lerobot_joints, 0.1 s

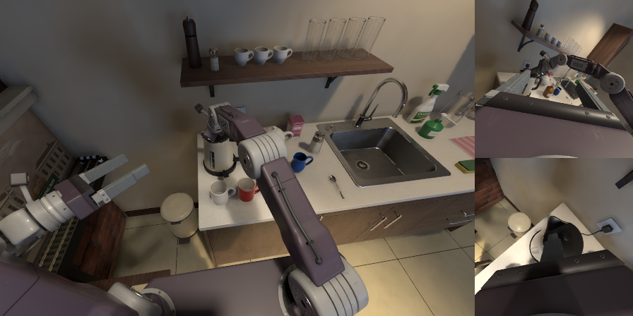R joints -17 58 50 0 35 135, 697 9 241, 57 17 -80, 75 -51 43, 0. L joints 57 7 137 76 94 53, 372 203 444, 69 -72 -9, -67 -68 31, 110. Torso joints 816. Camera 20 -11 817, 67 -10 -74, -15 -99 0
{"right_j1.pos": -17.2, "right_j2.pos": 57.7, "right_j3.pos": 50.4, "right_j4.pos": -0.3, "right_j5.pos": 34.9, "right_j6.pos": 135.4, "right_grip.pos": 0, "left_j1.pos": 57.2, "left_j2.pos": 6.7, "left_j3.pos": 137.2, "left_j4.pos": 76.1, "left_j5.pos": 93.5, "left_j6.pos": 53.2, "left_grip.pos": 100, "t1.pos": 815.9}

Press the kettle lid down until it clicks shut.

{"right_j1.pos": -17.2, "right_j2.pos": 57.0, "right_j3.pos": 48.7, "right_j4.pos": -0.2, "right_j5.pos": 37.4, "right_j6.pos": 135.3, "right_grip.pos": 1, "left_j1.pos": 57.3, "left_j2.pos": 6.5, "left_j3.pos": 137.3, "left_j4.pos": 76.0, "left_j5.pos": 93.7, "left_j6.pos": 53.2, "left_grip.pos": 100, "t1.pos": 815.9}
